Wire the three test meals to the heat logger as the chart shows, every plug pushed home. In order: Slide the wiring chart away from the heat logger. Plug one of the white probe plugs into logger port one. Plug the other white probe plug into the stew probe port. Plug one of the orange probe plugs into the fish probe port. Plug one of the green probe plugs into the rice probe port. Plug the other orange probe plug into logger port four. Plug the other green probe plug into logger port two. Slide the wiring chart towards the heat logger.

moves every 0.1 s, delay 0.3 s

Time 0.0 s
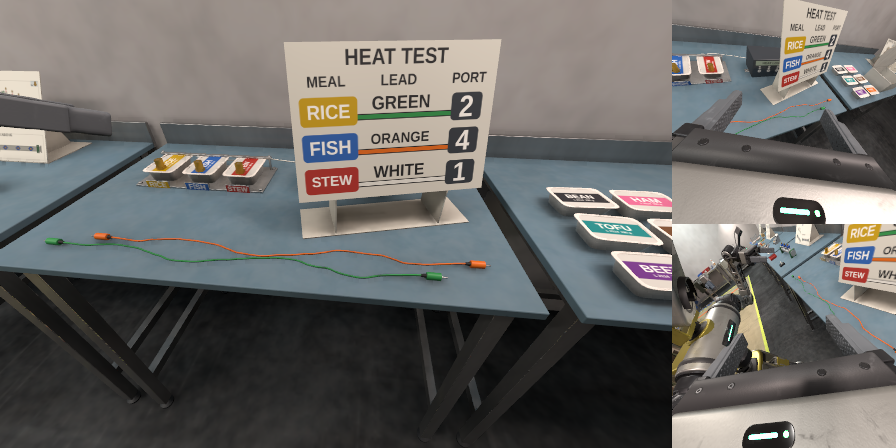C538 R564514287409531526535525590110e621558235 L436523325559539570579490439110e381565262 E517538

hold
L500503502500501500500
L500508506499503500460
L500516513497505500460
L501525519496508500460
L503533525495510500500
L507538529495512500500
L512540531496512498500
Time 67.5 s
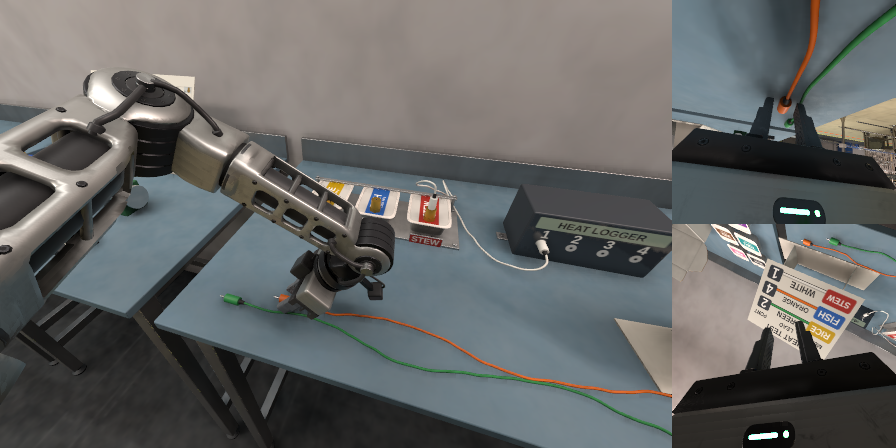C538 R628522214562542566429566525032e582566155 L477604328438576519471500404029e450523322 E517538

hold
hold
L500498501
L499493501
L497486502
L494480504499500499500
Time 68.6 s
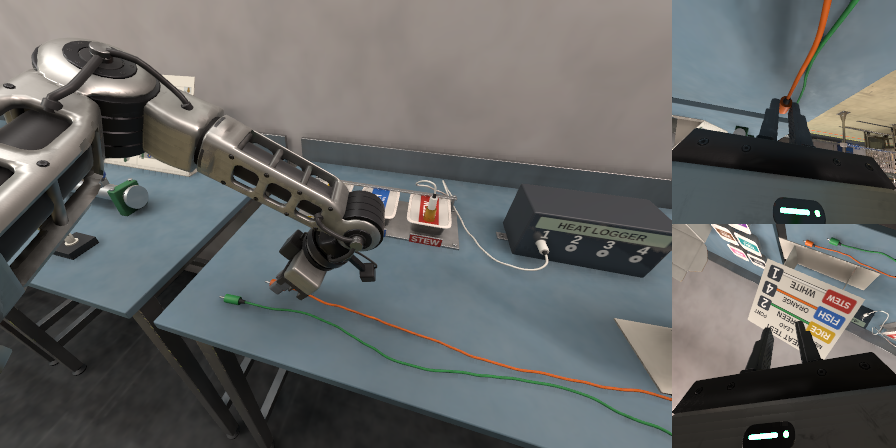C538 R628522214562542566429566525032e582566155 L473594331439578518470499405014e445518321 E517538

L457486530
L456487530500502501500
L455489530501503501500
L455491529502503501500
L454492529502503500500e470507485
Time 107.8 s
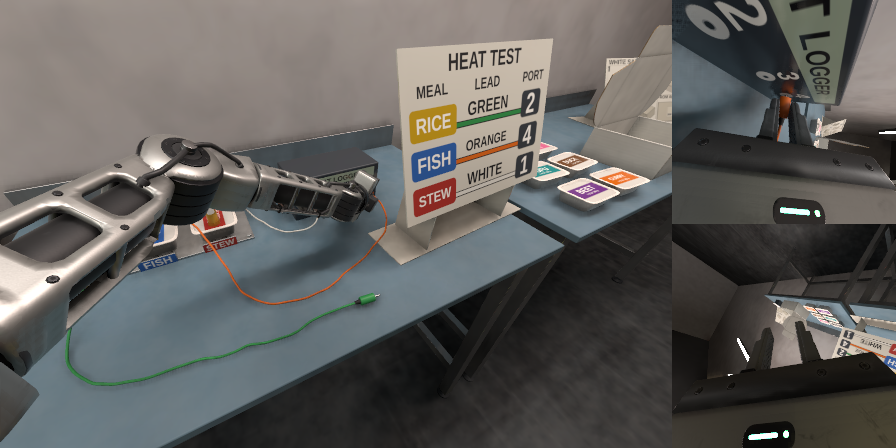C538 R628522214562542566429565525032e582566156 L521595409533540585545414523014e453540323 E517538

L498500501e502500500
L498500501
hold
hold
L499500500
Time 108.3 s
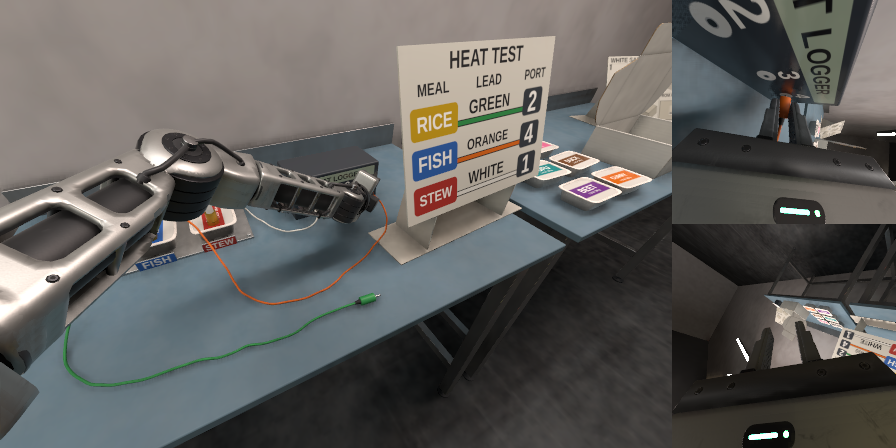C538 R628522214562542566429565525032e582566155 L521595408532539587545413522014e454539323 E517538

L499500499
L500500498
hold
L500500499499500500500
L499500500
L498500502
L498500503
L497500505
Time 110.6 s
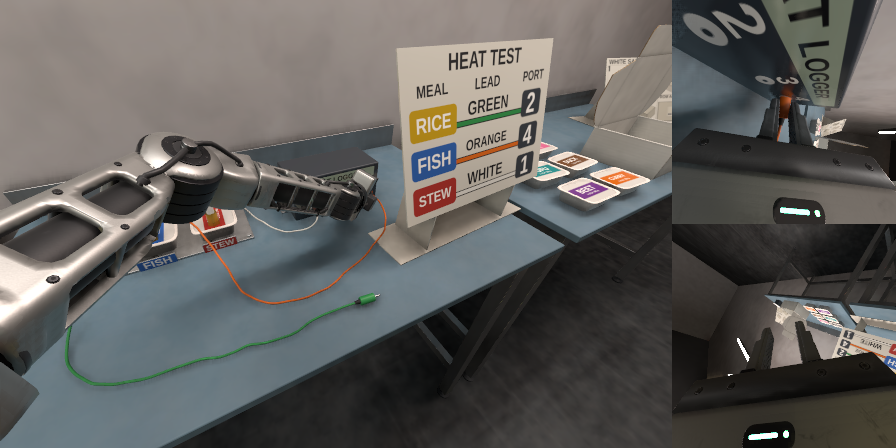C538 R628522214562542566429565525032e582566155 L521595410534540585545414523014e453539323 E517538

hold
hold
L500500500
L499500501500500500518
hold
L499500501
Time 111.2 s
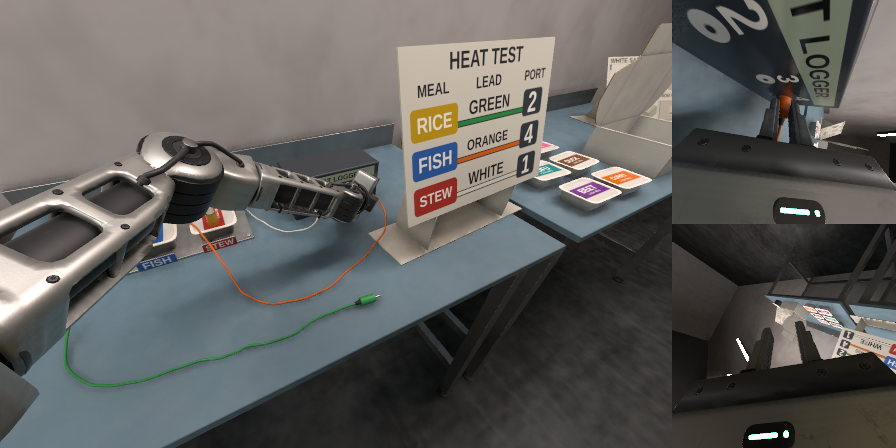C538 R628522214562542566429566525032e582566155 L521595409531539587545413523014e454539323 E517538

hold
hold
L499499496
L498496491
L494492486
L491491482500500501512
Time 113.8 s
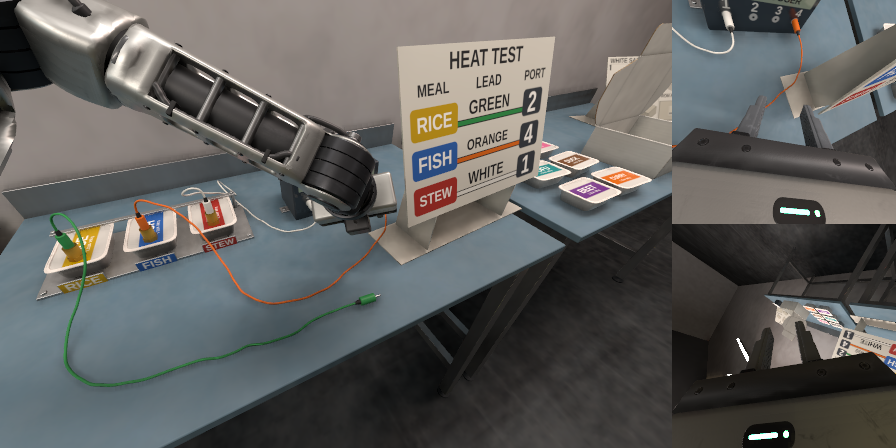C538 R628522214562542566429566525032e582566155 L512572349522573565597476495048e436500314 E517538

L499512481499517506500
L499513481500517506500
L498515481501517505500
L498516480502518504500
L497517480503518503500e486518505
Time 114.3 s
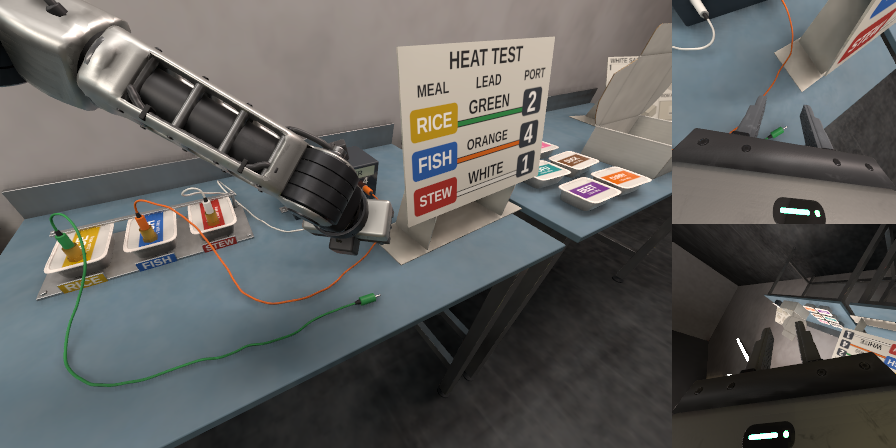C538 R628522214562542566429566525032e582566155 L512577339531577556593488465048e433499313 E517538

L497518480503517503500e484525507
L496516482503515502500e485525505
L497514485503513501500e488518503
L498510489502509501500
L499507493501505501500
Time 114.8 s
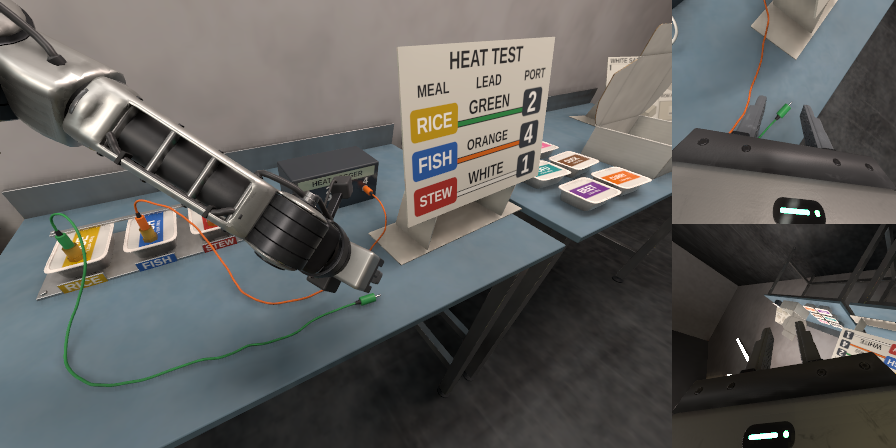C538 R628522214562542566429566525032e582566155 L511586328542577547577497437048e427506315 E517538

L499503497501503500500
hold
L500500500
hold
hold
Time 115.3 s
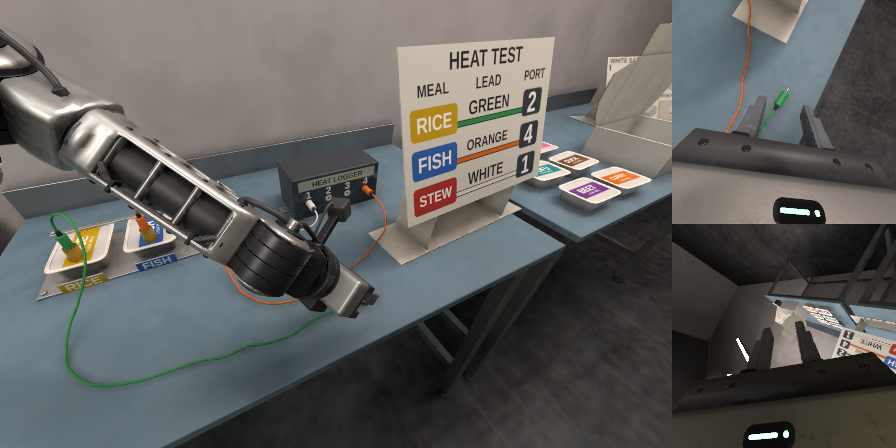C538 R628522214562542566429566525032e582566155 L510590324547576544569500427048e424512316 E517538

L501503502
L503507503500500500492
L506513505
L508517508500500500489
L508519508
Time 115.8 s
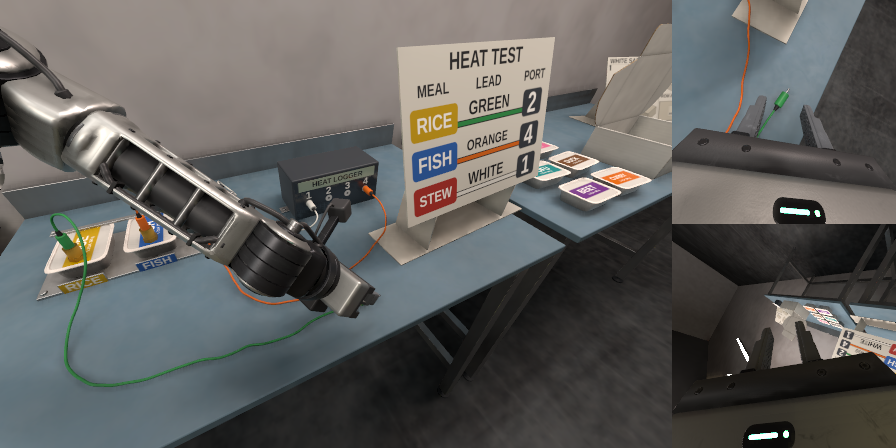C538 R628522214562542566429566525032e582566155 L510591325547576544569500427048e424512316 E517538

L507519506
L505517504
L502513502
L501509501
L501505501e499509501
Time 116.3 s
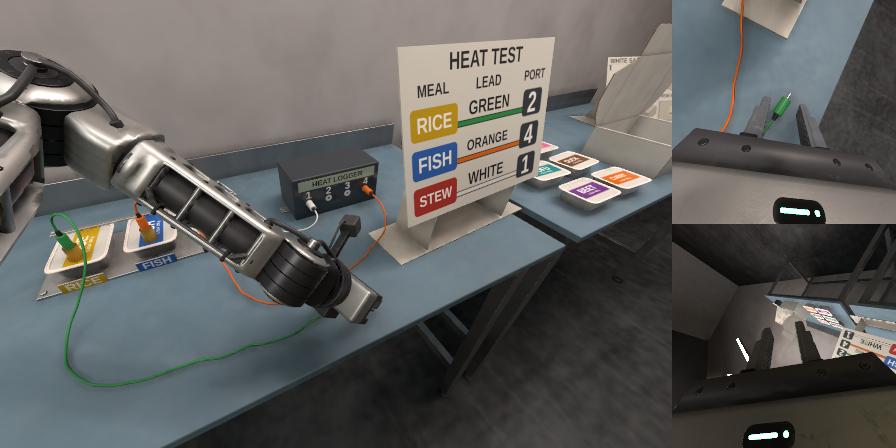C538 R628522214562542566429566525032e582566155 L514601328547577544569500427037e429519319 E517538

Le498508500
L499501500
hold
L500500500500500500463
hold
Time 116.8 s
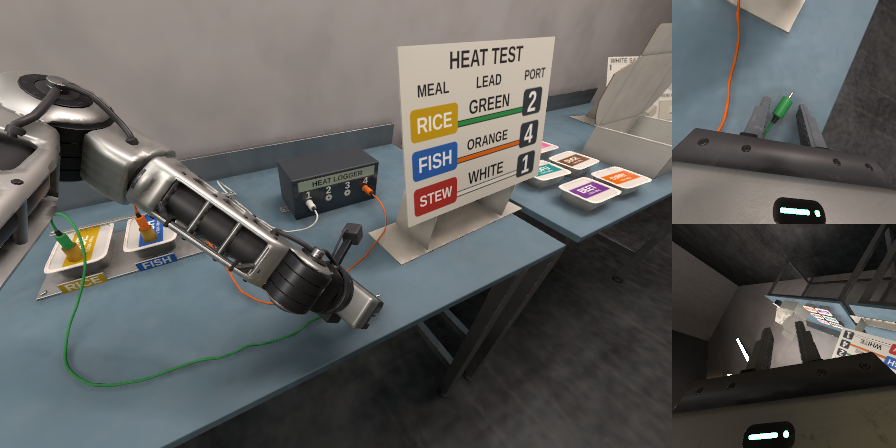C538 R628522214562542566429566525032e582566155 L515604328547576544569500427037e430524320 E517538

hold
hold
hold
hold
hold
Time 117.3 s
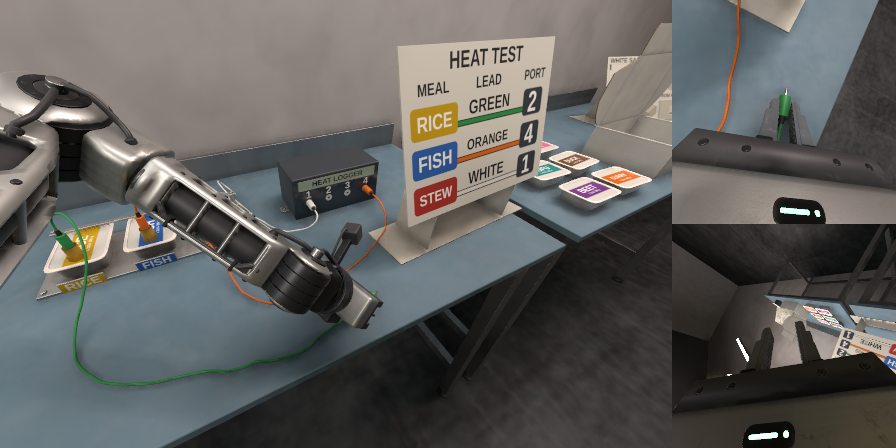C538 R628522214562542566429566525032e582566155 L514604328547576544569500427015e430524320 E517538

hold
L500497500
L500493500
L500485502500499499500
L499478504500497499500
L498471509499495498500
L497465515499492497500
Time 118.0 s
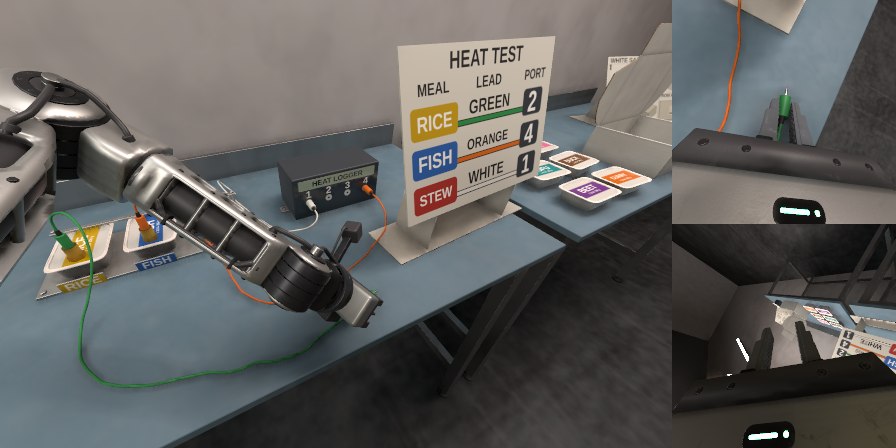C538 R628522214562542566429566525032e582566155 L514602328547576544569500427015e429523320 E517538

L496462521499488495500
L495461525499485494500
L494462528499484494500
L494465529499484494500
L494470529498483494500
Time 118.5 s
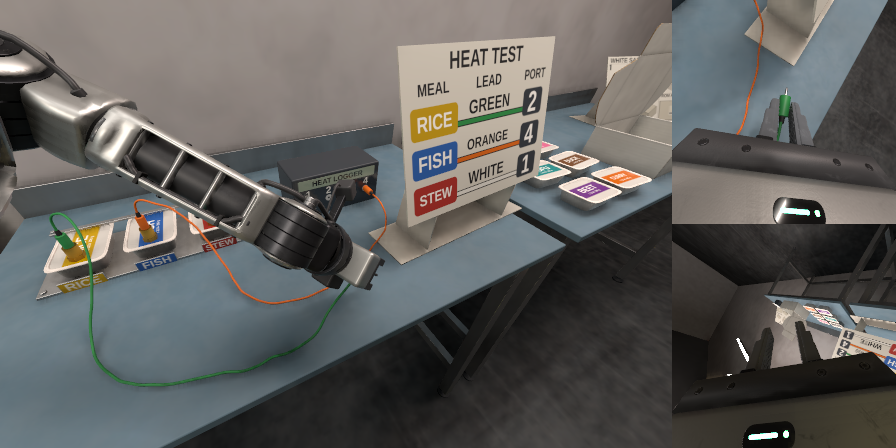C538 R628522214562542566429566525032e582566155 L513586335545575549577495437015e425513316 E517538

L494475529498483494500
L494482529499483494500
L493489529499483494500e506496501
L493498528498483495500
L493506528498483495500
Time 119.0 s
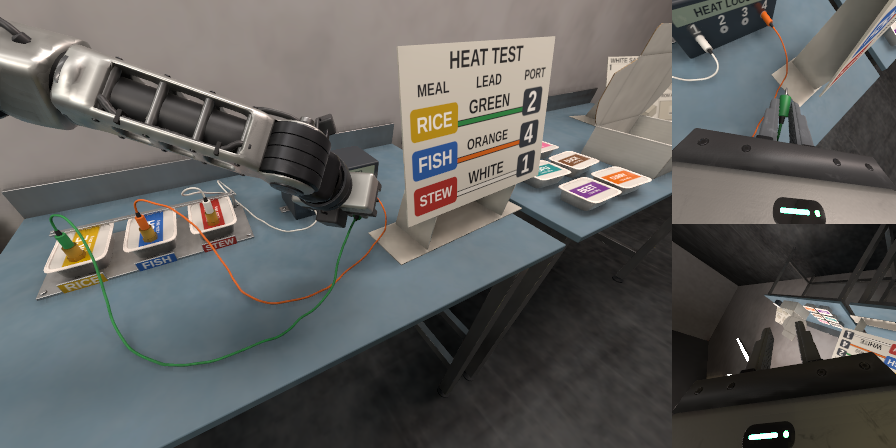C538 R628522214562542566429566525032e582566155 L510569350536572559592484463015e421507313 E517538

L494515527499483495500
L494520527499483496500
L494525526499483496500
L494530526499483496500
L494534526499483497500
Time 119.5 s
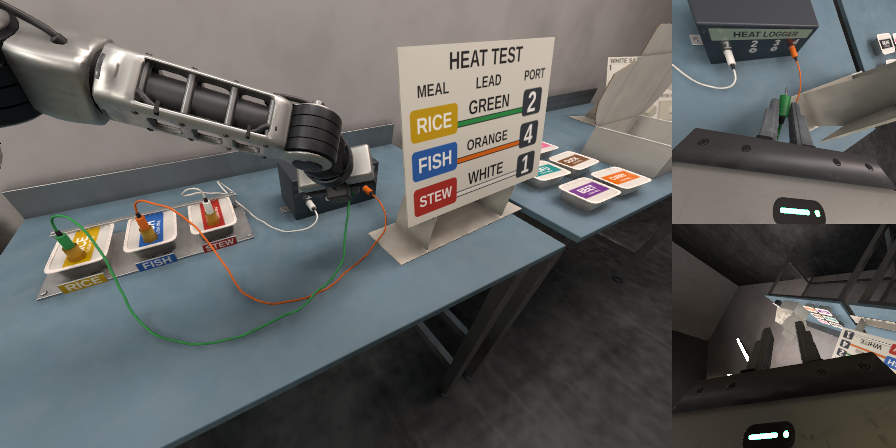C538 R628522214562542566429566525032e582566155 L506569366523571567596473495015e426509316 E517538

L494535526500483498500
L495532523500485498500
L496527519500487498500
L497518513500491498500e514512503
L498511508500495499500e509504501
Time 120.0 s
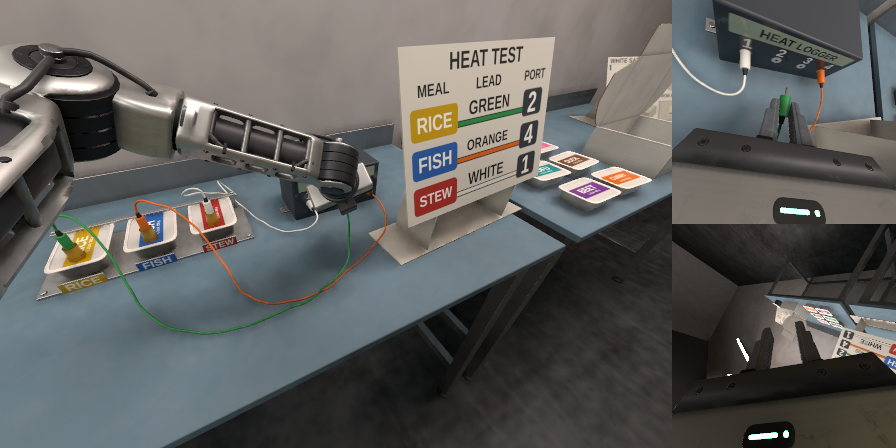C538 R628522214562542566429566525032e582566155 L503586380505571570591468526015e437520321 E517538

L499505503e505503501
L500502501500499500500
hold
hold
L498499503
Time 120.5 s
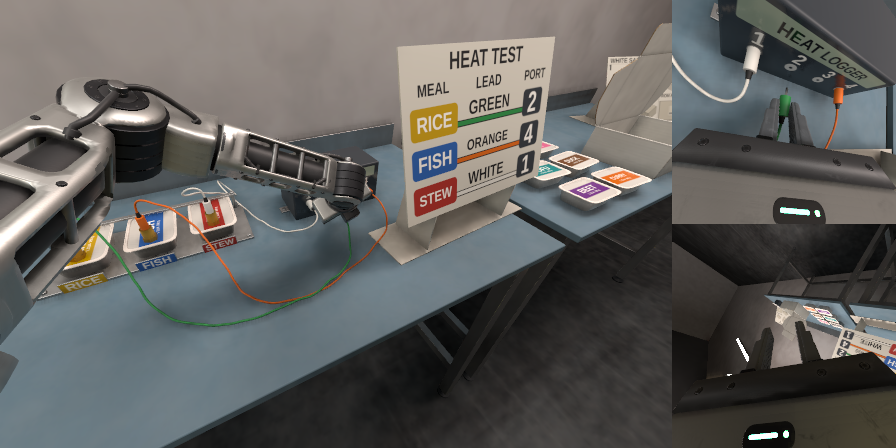C538 R628522214562542566429566525032e582566155 L502595387496571570585466539015e443526323 E517538

L496499508
L495500512500499500500
L495500514
L495500512500499500500
L495500509
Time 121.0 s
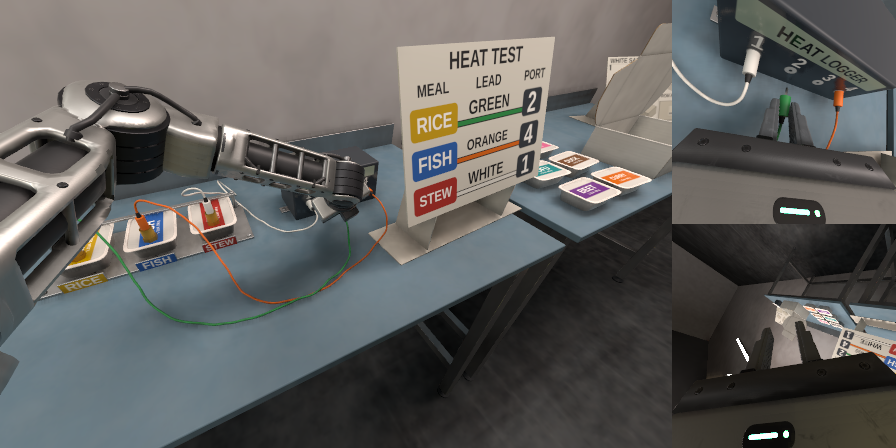C538 R628522214562542566429566525032e582566155 L501595388496571570585466540015e443526323 E517538

L496500508
L496500508
L497500506
L497500506
hold
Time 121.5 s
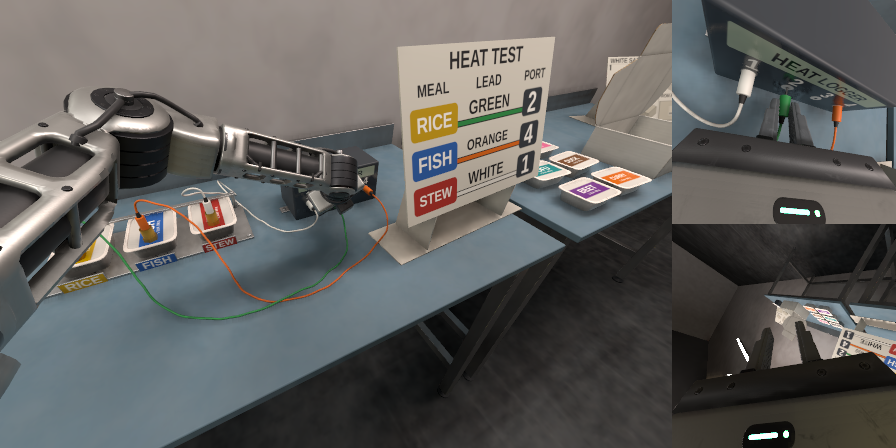C538 R628522214562542566429566525032e582566155 L498595394495571570585466541015e444527323 E517538

hold
hold
L498500504
L497500506
L496500508
L496500510
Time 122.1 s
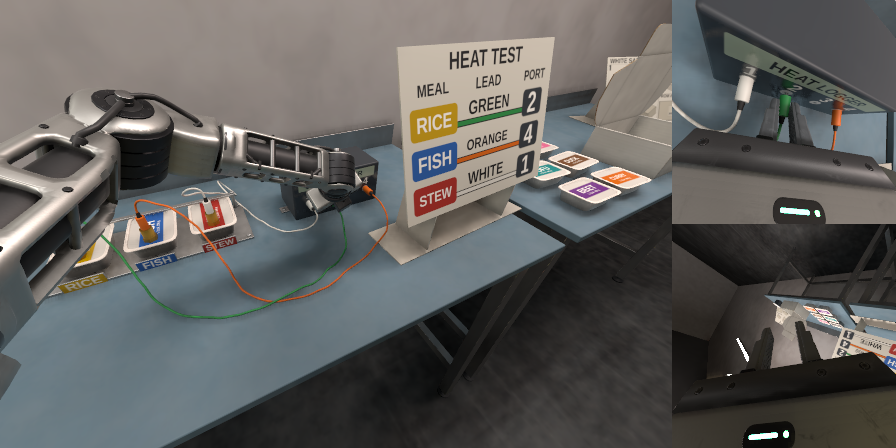C538 R628522214562542566429566525032e582566155 L498595396495571570585466541015e443528323 E517538

L495500511
L494500512
L495500511
L494500512
L494500513
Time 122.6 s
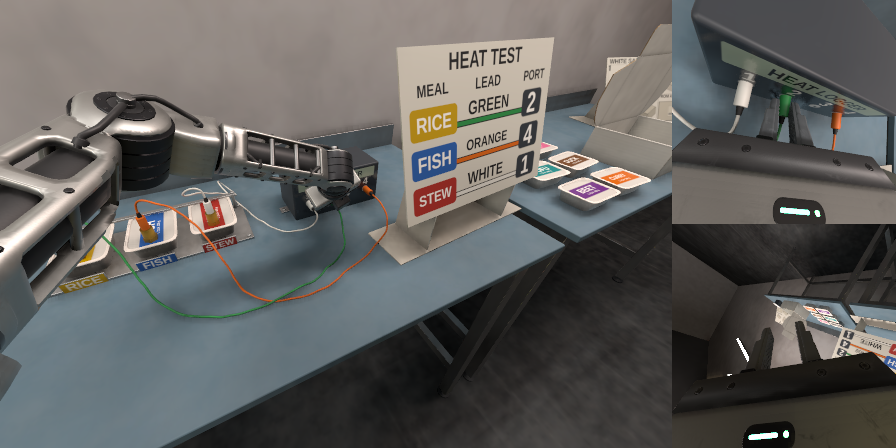C538 R628522214562542566429565525032e582566155 L497595397495572569585466541015e444528323 E517538

L494500512
L497499506
L499499501
L500499499
L501499498
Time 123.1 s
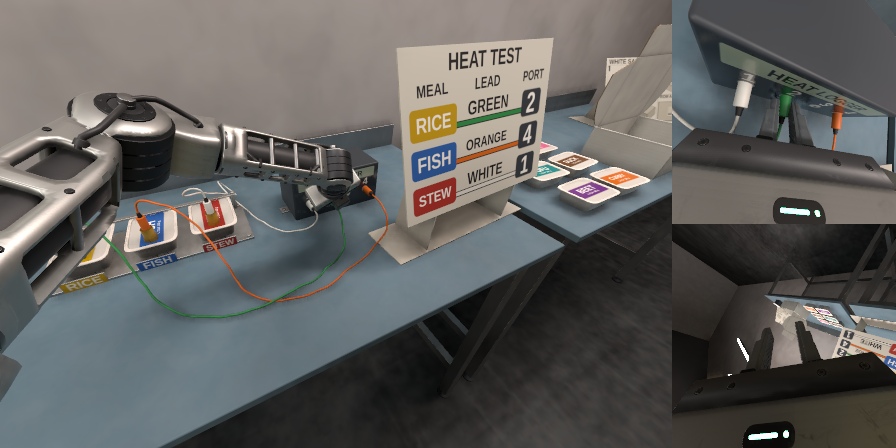C538 R628522214562542566429565525032e582566155 L497595398495573569585467541015e444528323 E517538

hold
hold
L498499504
L496499508
hold
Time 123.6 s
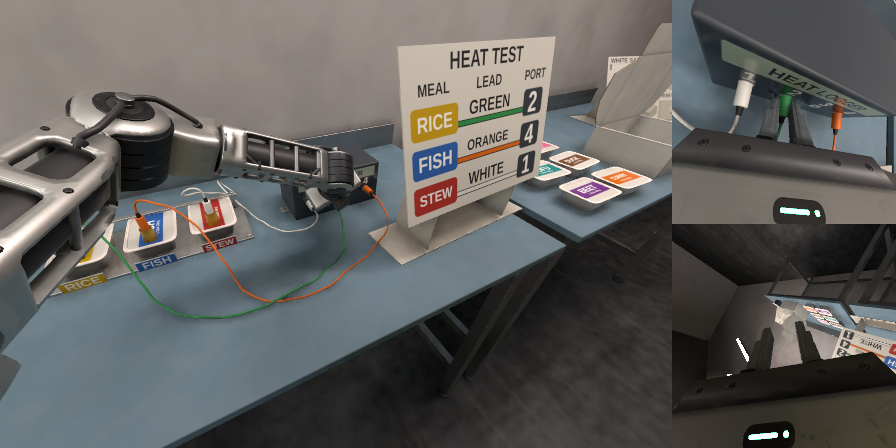C538 R628522214562542566429566525032e582566155 L497595397495571570585466541015e443528323 E517538

hold
L498499505
L499499502
hold
L499499502
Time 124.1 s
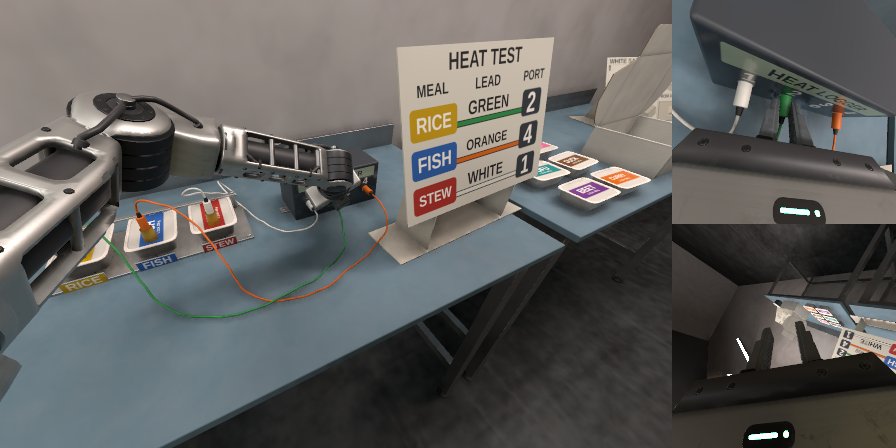C538 R628522214562542566429566525032e582566155 L497595397495572569585466541015e443528323 E517538

hold
hold
L499499502501500500517
hold
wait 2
L501499498
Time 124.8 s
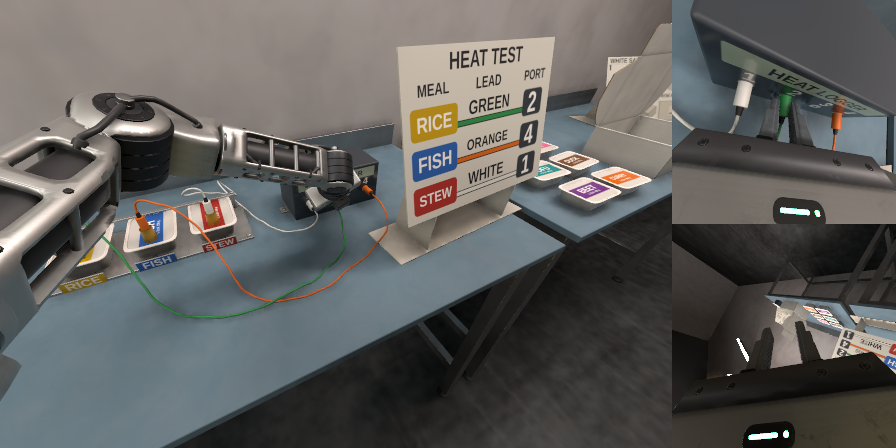C538 R628522214562542566429566525032e582566155 L497595397495572570585466541023e443528323 E517538

L500496496
L499490493e496490499
L499484489e493486498
L500480484500502500506e488485497
L502477481499505500500e484482495
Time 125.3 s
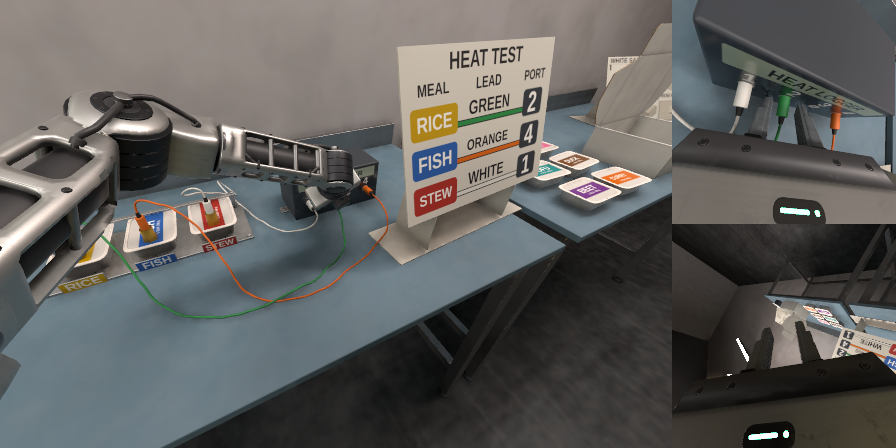C538 R628522214562542566429566525032e582566155 L497594397495571570585466541032e443528323 E517538

L504475479497510499500
L506477477496514499500
L506478477497516499500
L506480478498518498500
L505483479499519498503
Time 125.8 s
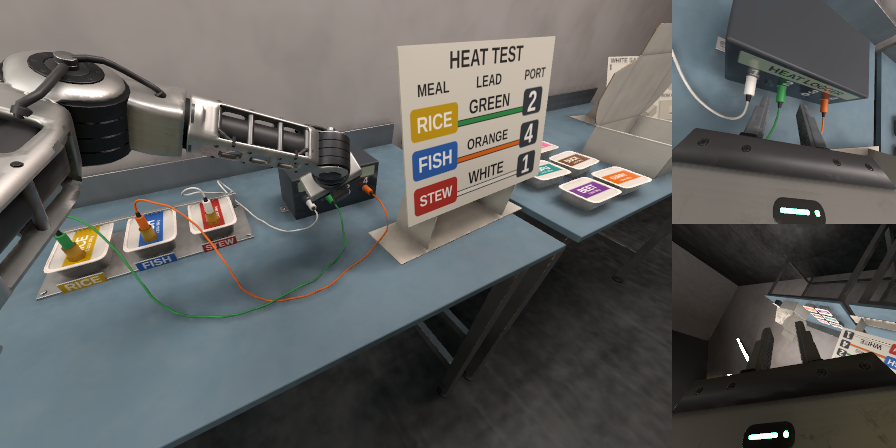C538 R628522214562542566429566525032e582566155 L497583388501572569588466534038e435519321 E517538

L503486480500519498500
L501490480500519498500
L499493480501519497500
L498497479502519497500
L498500477502519498500e476502487
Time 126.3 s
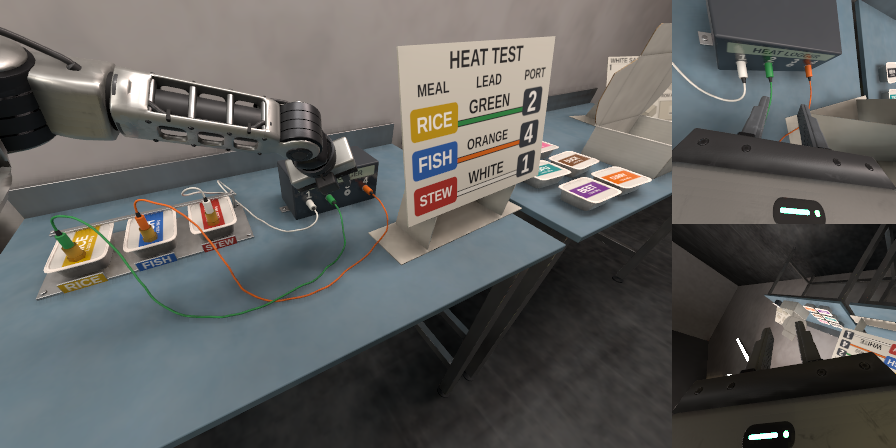C538 R628522214562542566429566525032e582566155 L500573376525574562593464505041e421514316 E517538

L502501475501519499500
L509500473501519500500
L517499473501519500500
L525497476502519500500
L529496481504518499500
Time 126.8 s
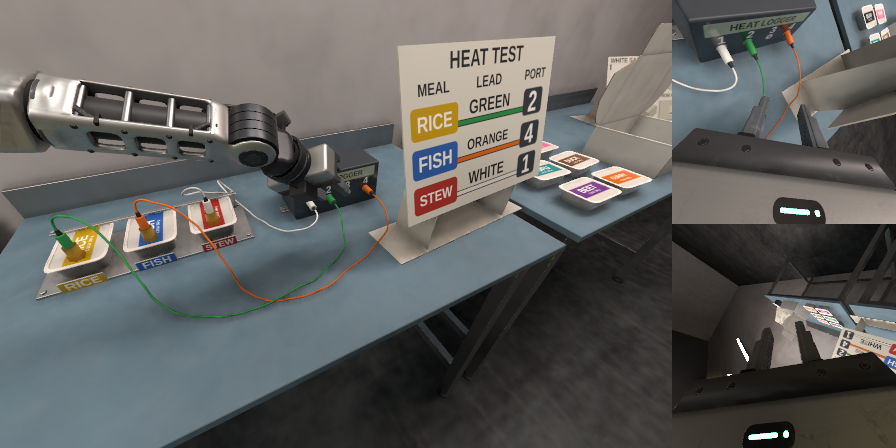C538 R628522214562542566429566525032e582565155 L500571365547571553588461474041e408515309 E517538

L531495487506518497500
L530496493507517496500
L528497498509516495500e513502508
L526497500509515494500
L522497501509512494500
